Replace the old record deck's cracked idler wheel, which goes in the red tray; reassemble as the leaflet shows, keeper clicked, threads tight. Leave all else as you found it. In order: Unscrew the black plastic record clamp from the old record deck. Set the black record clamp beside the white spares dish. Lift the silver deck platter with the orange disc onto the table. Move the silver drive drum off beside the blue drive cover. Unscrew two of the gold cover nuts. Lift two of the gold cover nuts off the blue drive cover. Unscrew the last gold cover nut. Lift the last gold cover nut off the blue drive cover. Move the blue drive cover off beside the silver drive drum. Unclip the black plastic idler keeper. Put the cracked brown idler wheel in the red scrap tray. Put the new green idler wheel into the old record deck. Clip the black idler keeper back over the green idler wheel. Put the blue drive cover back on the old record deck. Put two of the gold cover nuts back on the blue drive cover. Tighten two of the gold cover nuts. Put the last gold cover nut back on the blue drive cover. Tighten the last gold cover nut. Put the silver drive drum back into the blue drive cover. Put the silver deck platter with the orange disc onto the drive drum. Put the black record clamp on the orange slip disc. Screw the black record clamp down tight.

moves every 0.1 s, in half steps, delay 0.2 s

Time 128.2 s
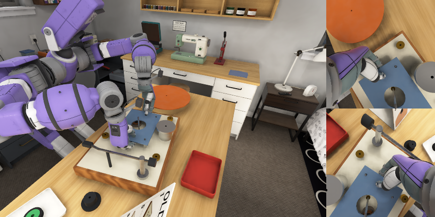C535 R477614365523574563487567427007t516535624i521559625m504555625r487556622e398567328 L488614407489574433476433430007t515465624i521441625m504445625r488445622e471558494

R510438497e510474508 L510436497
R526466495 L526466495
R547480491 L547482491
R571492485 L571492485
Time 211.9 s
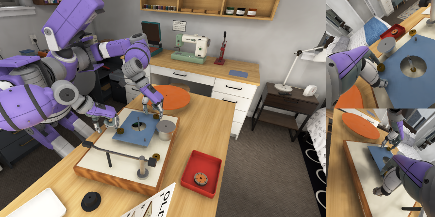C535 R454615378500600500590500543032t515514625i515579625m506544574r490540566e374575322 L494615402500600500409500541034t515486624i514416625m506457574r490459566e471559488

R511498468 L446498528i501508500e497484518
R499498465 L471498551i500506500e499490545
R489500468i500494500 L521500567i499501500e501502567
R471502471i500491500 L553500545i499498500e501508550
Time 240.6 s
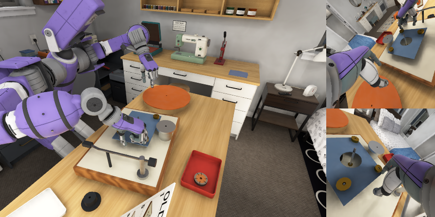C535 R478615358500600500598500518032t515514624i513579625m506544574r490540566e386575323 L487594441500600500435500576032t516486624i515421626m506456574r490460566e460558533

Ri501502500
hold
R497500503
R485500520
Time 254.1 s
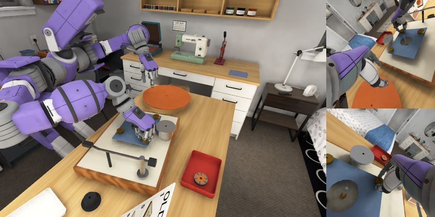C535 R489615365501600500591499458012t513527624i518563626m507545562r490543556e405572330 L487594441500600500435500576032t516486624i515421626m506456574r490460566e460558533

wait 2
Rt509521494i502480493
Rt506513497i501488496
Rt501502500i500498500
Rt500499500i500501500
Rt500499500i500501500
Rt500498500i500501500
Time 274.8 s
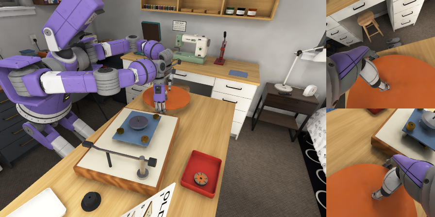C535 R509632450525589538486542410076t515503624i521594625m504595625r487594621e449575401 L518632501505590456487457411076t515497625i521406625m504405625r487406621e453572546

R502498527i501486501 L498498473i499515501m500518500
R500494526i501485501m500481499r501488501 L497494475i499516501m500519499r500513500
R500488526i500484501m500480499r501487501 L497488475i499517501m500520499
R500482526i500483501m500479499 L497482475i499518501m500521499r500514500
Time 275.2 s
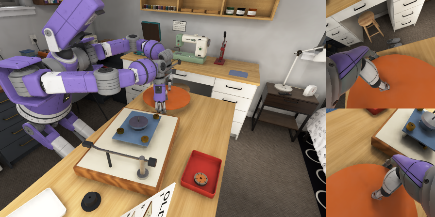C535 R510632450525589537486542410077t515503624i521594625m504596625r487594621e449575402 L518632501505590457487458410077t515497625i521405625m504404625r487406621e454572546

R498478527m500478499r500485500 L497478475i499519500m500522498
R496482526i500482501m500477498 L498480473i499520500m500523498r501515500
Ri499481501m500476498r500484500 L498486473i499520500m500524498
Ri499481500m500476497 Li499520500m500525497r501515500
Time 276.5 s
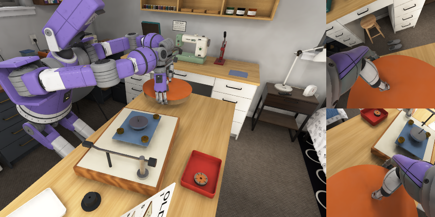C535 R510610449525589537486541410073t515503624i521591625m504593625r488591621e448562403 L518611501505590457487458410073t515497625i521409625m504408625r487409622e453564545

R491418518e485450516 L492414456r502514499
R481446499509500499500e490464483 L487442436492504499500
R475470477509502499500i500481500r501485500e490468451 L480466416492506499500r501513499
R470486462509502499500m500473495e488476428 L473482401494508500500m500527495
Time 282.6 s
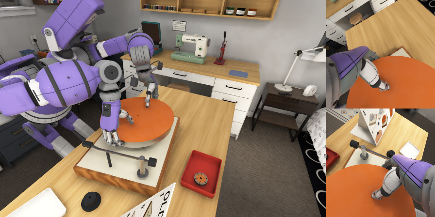C535 R472605361531589533469542415072t515503624i521590625m503591625r487591622e401558331 L492605411496591458470459414073t515497625i521409625m504408625r487409621e468552481

R510494530 L487494480e499496493
R508494527r501494500 L485496479
R507496525m501469493 L484496474i500517499
R507496525i500482500 L484498474r501508500
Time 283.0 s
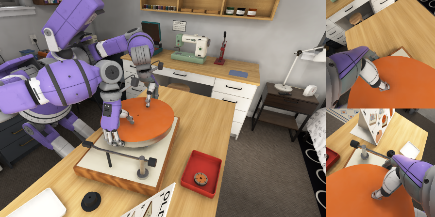C535 R473605361531589533469542415073t515503624i520591625m503592625r487591622e401558331 L492605411496590457470458414072t515497625i520410625m503408625r488409622e468551481

R507496525m501469493 Lm501531493
R507496525
hold
Ri500481500r501494499 Li499517500r500508499
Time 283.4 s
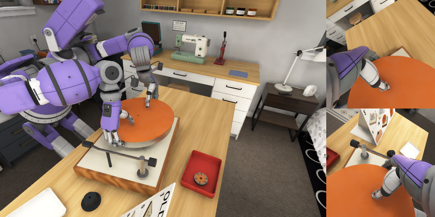C535 R473605361531589533469542415073t515503624i521591625m504592625r488591622e401558331 L492606411497590457470458414072t515497625i521410625m504409625r488409622e468551481

Rm501469492
L486496475
R509498525506498500500r500494500 L486500475493502506500r500507500
R511502526507498503500 L489504474494502510500
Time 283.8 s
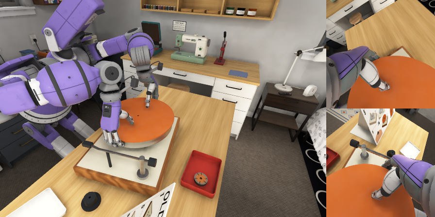C535 R472606361531589533469542415073t515503624i522591625m505591625r488591621e401558331 L492606411496590457470458414072t515497625i521410625m504409625r488409621e468552481

R512506524507498503500 L489506474
R510504523r499495501 L487506473
R509504525i499482500m499469493 L486506475
R509502525 L486504475
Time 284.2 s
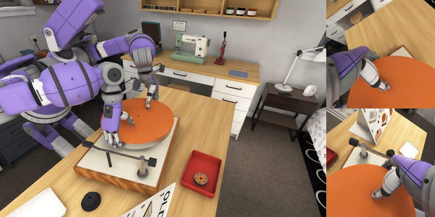C535 R473607361528590533466541415072t515503624i522590625m505591625r488591621e403558331 L492607411493591458471458414072t515497625i521410625m504409625r487409621e468553480

R509502525 L486502475
R509504525i499482500 L486504475r501507501
hold
R509502525 Li499516500
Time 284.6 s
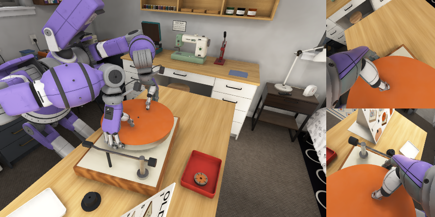C535 R473608361528590533467541415072t515503624i521590625m504591625r487591622e403559331 L492609411493591458471458414072t515497625i521410625m504409625r487410621e469554481

Rm501470493 Lr500506501
Li499515500r500505501
Rr500496500
hold
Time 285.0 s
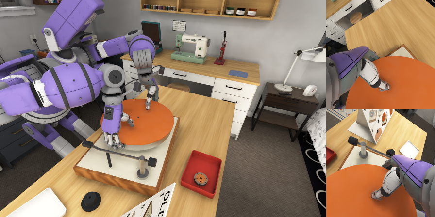C535 R472609361527590533467541415072t515503624i521590626m504591625r487590622e403559331 L492609411493591459471459414071t515497625i521410625m504410625r488409622e469554480

R511494526 L489494474r500506500
Rr501496500
R512494529m501470494 L488494476i499515500
R510494528i500482499 L487494478
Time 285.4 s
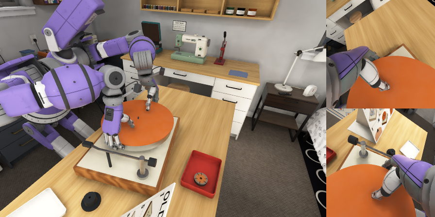C535 R473609361528590533467541415072t515503624i521591626m504591625r487591622e403559331 L492610411493591458471458414072t515497625i521410625m504409625r487409622e469554480

R508494529 L485494479r501506499
R507494526 L484494476
R505494524 L483494474
R506494522r500495500 L483494472m500530494
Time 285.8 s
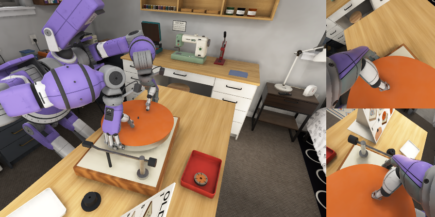C535 R472610362528590533467541415073t515503624i522591625m505592625r488591622e403559331 L492610411493591458471458414072t515497625i521410625m504409625r488409621e469554481

R507494520m499469494 L486494471r500506500
R511494522 L488492471
R513494522i499481500 L490492472m501530494
L490494472
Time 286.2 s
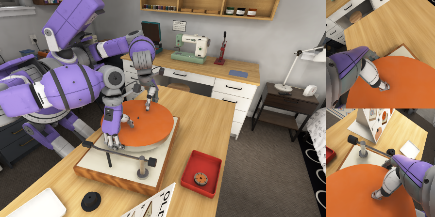C535 R472610361527590533467541415073t515503624i521591625m504591625r487591621e403559331 L492610411493591458471458414072t515497625i521410625m503409625r487409621e469554480

R512492524m501469493 L489494474
R511494526 L488494476r501506501
R509494525 L486494477
hold
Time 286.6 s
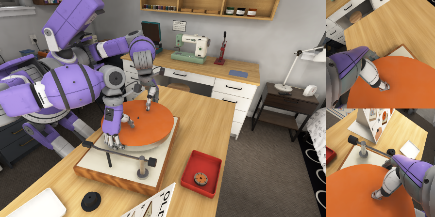C535 R473609361528590533466541415073t515503624i521591625m504592625r487591621e403559331 L492610411493591458471458414072t515497625i521410625m504409625r487409621e469554480

R507494525
hold
Lr500507500
R509494525t500497500i499484500m501472494r501498501 L486494475t500504500i499512501m501527495r500503500
R509498525t500491500i499490502m500477497r501504501 L486498475t500509500i499505502m500522497r500497501
R509502525i499492503m500479498r501506501 L486502475i499504502m500520498r500495501
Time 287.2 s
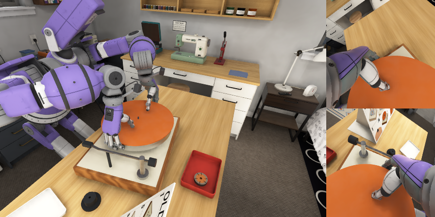C535 R473609361528590533467541415073t515503624i521591625m504592625r487591621e403559331 L492610411493591458471458414072t515497625i521410625m504409625r488409622e469554481

R508504523i500493503m500479498r500506500 L487506478i499504502m500521498r500496501
R505506519i500492502m501479498r500505500 L490506483m501522498r500497500
R504506512r499503499 L492506488i499506502
R502506505i499491501m500480498 L497506497i499507501m500521499r500498499
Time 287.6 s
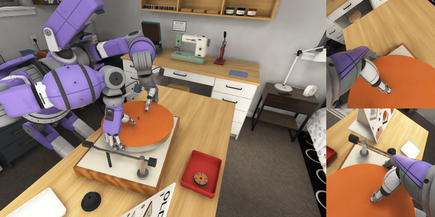C535 R473610362528590533467542415086t515494624i521596627m504595625r488598622e403560331 L492611410493590457471457414087t515505625i521403626m504404625r487402623e469555480

R500504500i499493501m500482499 L499504502i499506501m500519499
R499502497i500496500m500485499 L500504504i499504500m500516499
R499500497i500499500m500488500 L500502504i500500499m500513500
R498500499i500502500m500492500 L500500504i501495499m500509500
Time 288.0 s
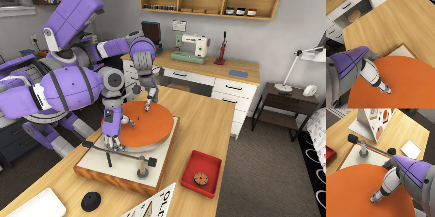C535 R472611361528590535468543416081t515494624i520591627m504590625r487600621e401561330 L492611412493590456471456415082t515506625i520408627m504410625r487400622e470555483

R500498500i500506499m500495500 L501498503i501493499m500505501
R500494500i500507498m499498500 L500494500i501494499m500502500
R500488500503500499500i500506498m499500500 L500490500m499499500
R500484500m500502500 L502484501m499497500
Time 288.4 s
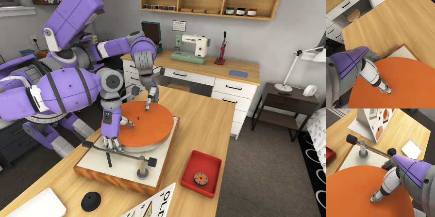C535 R472611360529589535468544416081t515494624i521594627m504587626r487600621e401561330 L492611413492589456471455415082t515506625i521403626m504414626r487400622e470556484

R498480499i500502500m500504500 L501478503m499495500
R497478497m500506500 L502476505m500492500
R498472495m500508500 L504472506m500491499
R498464495m500507500 L504466506m501493499e493478501
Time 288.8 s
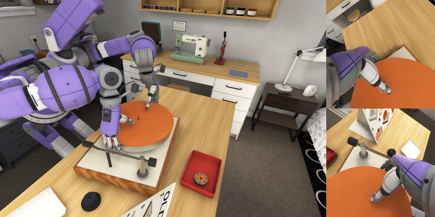C535 R472607360529589536468545416086t515494624i521599625m504591626r487600621e400560330 L492607413492589455471455416085t515506625i521401626m503409626r487400622e469554485

R498456495 L501456507
R498450495e500478506 L501448507m500498500
R500450496e500478506 L500452504
R499456497500496500500e500480506 L499458502
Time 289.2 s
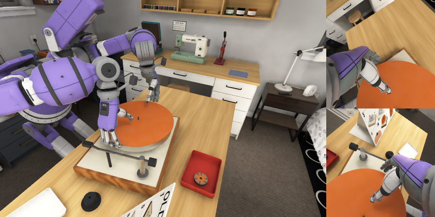C535 R471599359529589536468545416090t515494624i521599626m504599626r487600621e399557330 L493599415492589455471455416089t515506625i521401626m504401625r487400622e468549485

R497474492496488499500 L499474502501504498500
R494490487494478498500 L500486504501512496500
R489498478491464494500 L499496508502524494500
R486500471490450492500 L497500514503534493500
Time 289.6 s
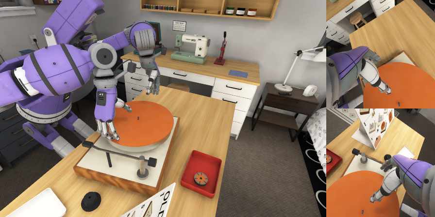C535 R471591357527589537474544414090t515494624i521599626m504599626r487600621e398554331 L493592415492589456469455416090t515506625i521401626m504400625r487400622e466546486

R485498468489444491500 L497502518504542489500
R485498468488444493500 L497500518505546487500
R483500467486442492500 L496500520505548487500
R484500465487442490500e448520485 L496502520504548489500e497494540
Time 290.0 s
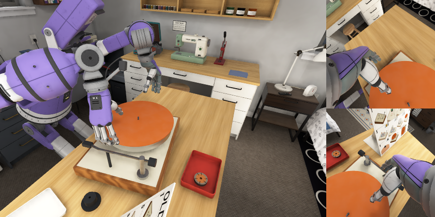C535 R468591351518591538509537408090t515494624i521599626m504599626r487600621e389559326 L492592419487591461445460427090t515506625i521401626m504400625r487400622e467546492

R483500467489444491500e451520489 L495502517503548488500
R484498470488442493500e452524489 L494500519503548488500
R485500468488442493500e456528491 L494502519504548489500
R485500468488444493500e460530492 L497502518505546487500
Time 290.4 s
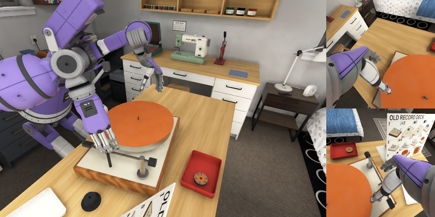C535 R464591344508593535550527417090t515494624i521599626m504599626r487600621e378564324 L491592423483594469419469451090t515506625i521401626m504400625r487400622e466546501

R483500467489442491500e461528495 L494502519505548487500
R483500467489442491500e462520498 L494500519503548488500
R483498467487442490500 L494500519503548488500
R482498469486442492500 L494502519504548489500
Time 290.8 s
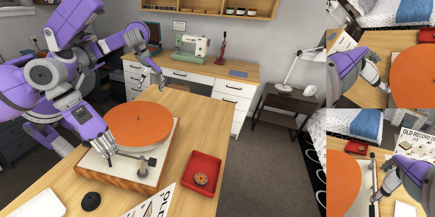C535 R460591337500596528581517444090t515494624i521599626m504599626r487600621e370569323 L490593427482596479404479482090t515506625i521401626m504400625r487400622e466547509

R482500469488442493500 L494502519504548489500
R481500467488442493500 L494502519505548487500
R480500468487442490500 L494502519505548487500
R482500469487442490500 L494502519504546489500
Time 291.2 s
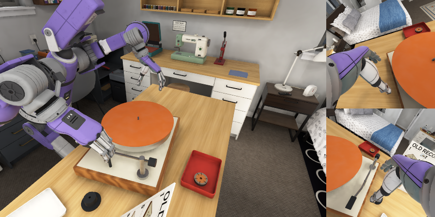C535 R456591330496598518598508483090t515494624i521599626m504599626r487600621e365572323 L489593432486598488402488517090t515506625i521401626m504400625r487400622e465551518

R482500469488442493500 L492502520503546488500e487514542
R482504471488444493500 L493502519503548488500e486512540
R483524474488448493500 L494502519504548489500
R484546474490454494500 L494502519504546489500
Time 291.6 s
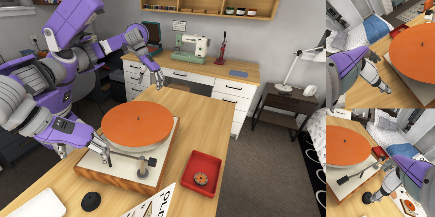C535 R452591323497600507597501525090t515494624i521599626m504599626r487600621e365572323 L488593436492600495413496550090t515506625i521401626m504400625r487400622e462554527

R492558484493472497500 L494502515504536491500
R497556492496488499500 L496502511502526494500
R498536499 L499502508501514498500
L499500502
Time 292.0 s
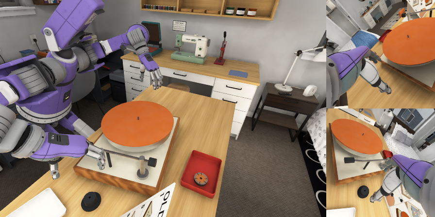C535 R450601318500600500587500550090t515494624i521599626m504599626r487600621e363574323 L487594440499600500432500573090t515506625i521401626m504400625r487400622e460558533

R500500500 L500500500500500500500
hold
hold
Rt500499500i500501500m500494499r500498500
Rt500497500i498503500m500472492r500482499
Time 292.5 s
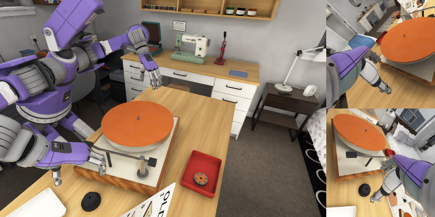C535 R449604318500600500586500550090t515494624i521599626m504599626r487600621e363575323 L487594441500600500435500576090t515506625i521401626m504400625r487400622e460558533

Rt500495499i496505499m501451471r501452484
Rt500495499i495505499m502455455r502446459
Rm501476463r503464448
Rm500493480
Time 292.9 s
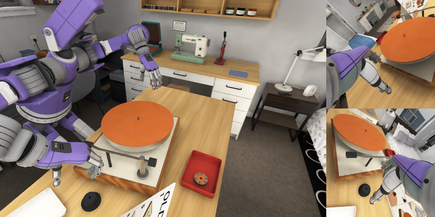C535 R450604318500600500586500550072t515490624i518604625m505550597r488552604e363575323 L487594441500600500435500576090t515506625i521401626m504400625r487400622e460558533

Ri499501500m501499491
Rr500500496
hold
R500504500t500506501i500492502
